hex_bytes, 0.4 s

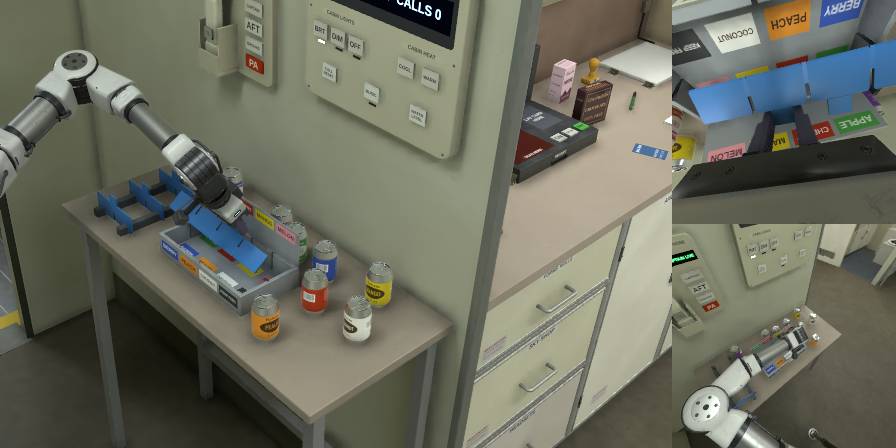R -166 1047 1531, 29 86 42, -72 -10 69, 27. Base. Camera 1152, 2 56 83, 100 -4 0

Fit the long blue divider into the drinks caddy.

7987C86DC87E4627C0D50800800800
